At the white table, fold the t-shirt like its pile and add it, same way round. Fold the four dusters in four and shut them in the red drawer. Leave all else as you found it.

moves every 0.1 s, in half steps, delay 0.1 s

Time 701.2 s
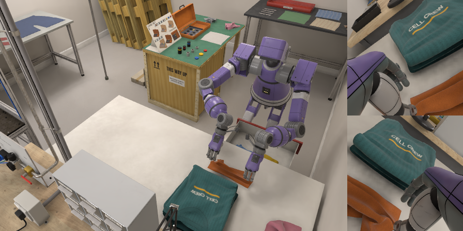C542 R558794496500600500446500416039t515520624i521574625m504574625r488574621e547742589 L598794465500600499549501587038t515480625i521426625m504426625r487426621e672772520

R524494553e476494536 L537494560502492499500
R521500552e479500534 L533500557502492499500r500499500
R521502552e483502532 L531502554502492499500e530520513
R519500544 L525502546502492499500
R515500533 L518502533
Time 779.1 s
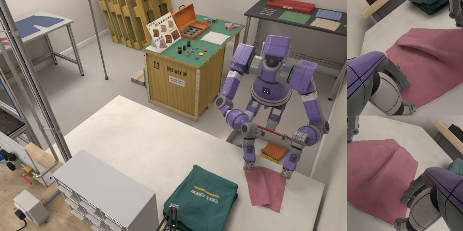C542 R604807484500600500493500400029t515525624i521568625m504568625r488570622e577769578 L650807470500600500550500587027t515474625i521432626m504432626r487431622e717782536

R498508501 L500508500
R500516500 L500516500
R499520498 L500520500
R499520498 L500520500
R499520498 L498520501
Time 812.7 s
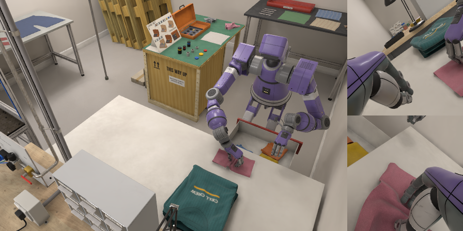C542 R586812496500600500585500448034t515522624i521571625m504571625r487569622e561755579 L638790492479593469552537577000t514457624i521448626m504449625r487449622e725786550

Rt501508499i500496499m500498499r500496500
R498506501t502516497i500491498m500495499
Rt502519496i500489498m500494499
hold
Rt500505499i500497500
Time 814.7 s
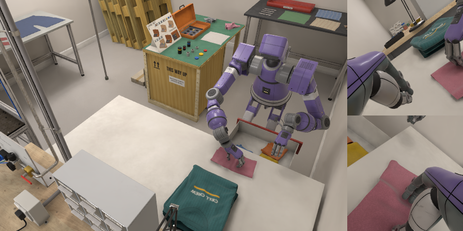C542 R586812496500600500585500448053t515513624i521580625m504581625r487578622e561755579 L638790492479593469552537577000t514457624i521448626m504449625r487449622e725786550

R499500503t500495500i501504500m499504500r500502500
R501490502t500504500i500498500m500500501r500496500
R498478501t500514500i500492500m501495500
R495466503t501521498i499488499m501493499
R492466506t500501501i500499500m500499500
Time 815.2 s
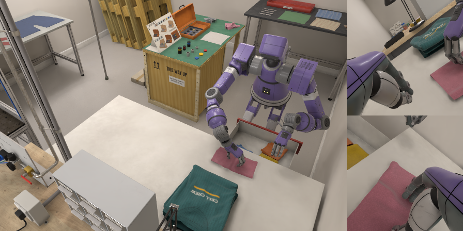C542 R585808497500600500585500448044t516520623i521577625m504581625r487577622e560754580 L638790492479593469552537577000t514457624i521448626m504449625r487449622e725786550

R488474507t499497501i500499500m500496500
R482484509t499499500i500499500m500499500r500498500
R478488514t500501500i500499500m500499500e481490515
R473488517t500503500i500496500m500496500r500497500e478490518
R466490521e479494520
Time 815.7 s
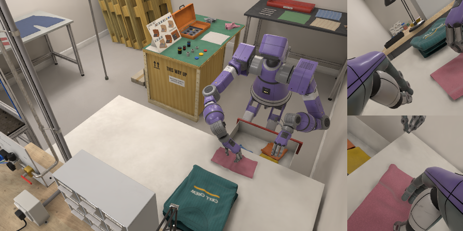C542 R580803500500600500585500448042t515520624i521575625m504578625r487575622e555751583 L638790492479593469552537577000t514457624i521448626m504449625r487449622e725786550

R460492523t500503500i500496500m500496500r500497500e479496525
R453496527m500496500e477496528
R450496529t500503500i500497500m500496500r500497500
R447496528t500499500i500501500m500499500
R455498526t500505499i500497500r500498500
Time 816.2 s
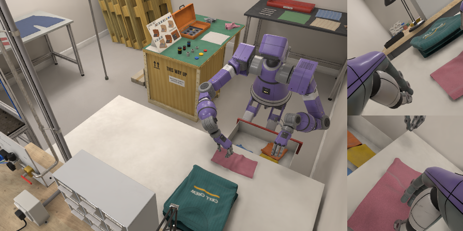C542 R569801507500600500585500448033t515523624i521570625m504572625r487571622e550751589 L638790492479593469552537577000t514457624i521448626m504449625r487449622e725786550

R466502521t500501500i500499500m500499500
R477500512t500502500m500499500r500499500
R489500506t500508499i500496499m500497500
Rt500500501i500499500
Rt500504499i500498500m500499500
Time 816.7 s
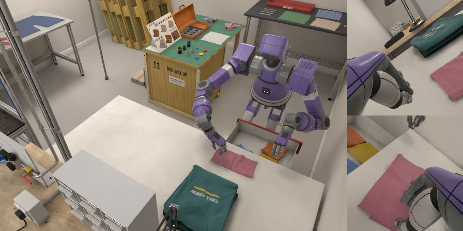C542 R562801511500600500585500448025t515528624i521567625m504570625r487570622e547750593 L638790492479593469552537577000t514457624i521448626m504449625r487449622e725786550

Rt500496501i500502501m500499501
hold
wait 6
R500506500
R500512500t500499500
R502518499
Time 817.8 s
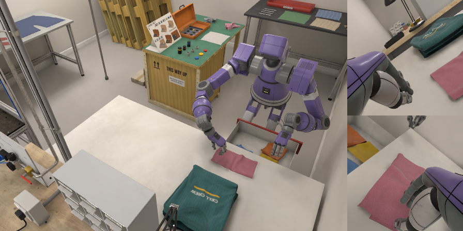C542 R562803511500600500585500448029t515525625i521569626m504569626r487570622e547751593 L638790492479593469552537577000t514457624i521448626m504449625r487449622e725786550

R502524499
R502528499500498500500
R500530500
R500528500
R500526500
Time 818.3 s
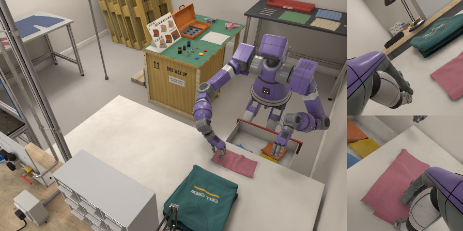C542 R563809511501600500586500448030t515524625i521569626m504569626r487570622e549753592 L638790492479593469552537577000t514457624i521448626m504449625r487449622e725786550

R500520500
R500514500
Rm500501500
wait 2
Rt500502500i501500500m499501500r500499500
R500508500i500499500m499500500
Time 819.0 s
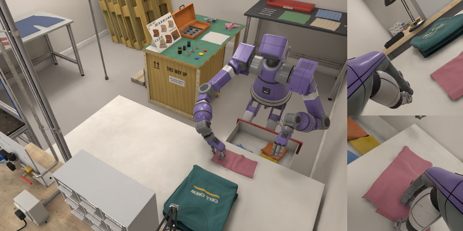C542 R563812510501600500586499448029t515525625i521568625m504568625r487569622e550755592 L639790492479593469552537577000t514457624i521448626m504449625r487449622e725786550

Rr500499500
Rt500503499r500495500
Rt500510498i500496499m501498500r500494500
R500508500t501516496i500493498m501497499
Rt501516496i500491498m500496499
Rr500499500
R501506502t501506498i500495499m500497500r500498500
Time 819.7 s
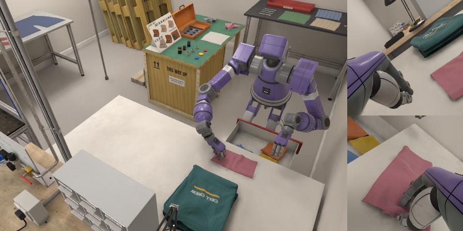C542 R563812510501600500586499448007t516541621i521561624m504564624r487563622e551755591 L639790492479593469552537577000t514457624i521448626m504449625r487449622e725786550

Rt500504499i500496499m500498500
Ri500496499m500498500r500497500
R501504502t500504499m500498500
Ri500496499r500498500
R500504500500500500500i499495499m500498500
Rt500504499r500499500
Rr500499500
R501506502t501506498i500495499m500498500r500498500
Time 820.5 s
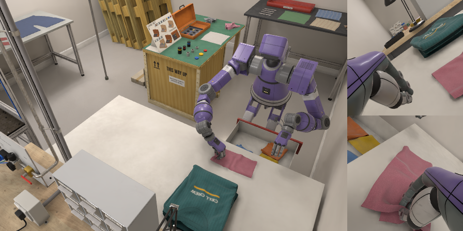C542 R563812510501600500586499448000t516544621i520558624m504559623r487558622e551755591 L638790492479593469552537577000t514457624i521448626m504449625r487449622e725786550

hold
R502506499i500494499
Rr500499500
Rt501507498i500494498m500499500
Rr500499500
Rt501508497i500494498m500499500r500499500
Rm500499500r500499500
hold
Rt500508497m500499500
Ri499493498r500499500
hold
Rt501509497m500499500
Rt501509497
hold
Ri500492498m500499500r500499500
hold
Rt501510496i500492497m500498499
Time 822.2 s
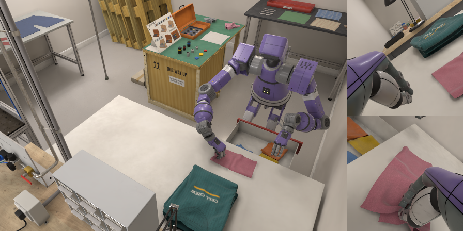C542 R564812510501600499586499448000t516543622i521556625m504555623r487553622e551755591 L638790492479593469552537577000t514457624i521448626m504449625r487449622e725786550

Rr500499500
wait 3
R503502501
R503496501
R502488499
R500480496
R501474493
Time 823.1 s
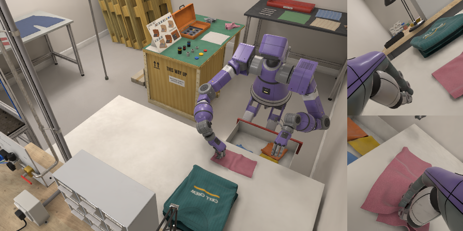C542 R564811510501600500586499448000t516543622i521557625m504555623r487553622e550754591 L638790492479593469552537577000t514457624i521448626m504449625r487449622e725786550

R501472493500498500500e495480491
R502472490500496500500
R501472488500496500500
R500478487500496500500
R495486487500496500500
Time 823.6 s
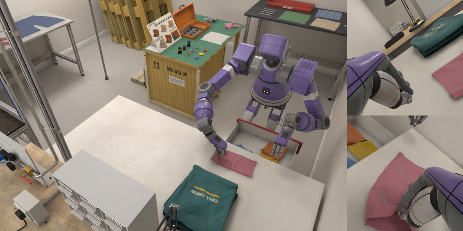C542 R564804507500600500587499450000t516543622i521557625m504555623r487553622e550751589 L638790492479593469552537577000t514457624i521448626m504449625r487449622e725786550

R490502485500494500500
R484514486500494500500
R485522492500496500500
R489522497500496500500
R491522500
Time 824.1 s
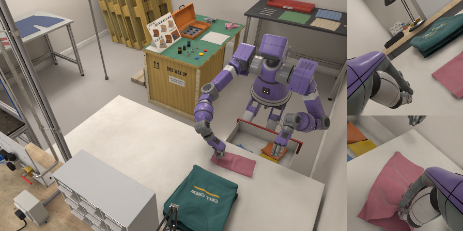C542 R561805504501600500589499454000t516543622i521557625m504555623r487553622e554749583 L638790492479593469552537577000t514457624i521448626m504449625r487449622e725786550

R491522500501498502500
R494520501
R496514502
R498508501
hold
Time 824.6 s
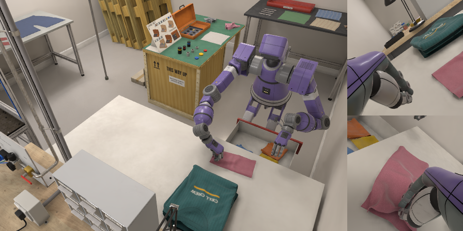C542 R559810504500600500590500456000t516543622i521557625m504555623r487553622e557750580 L638790492479593469552537577000t514457624i521448626m504449625r487449622e725786550

hold
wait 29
R498498501t501509497m500499500
R496498502t500505499i499495499m500501501r500502500
R496498502t499496501i499500500m500504501r500506500
R496498502t499489502i500504500m500507501r500508500
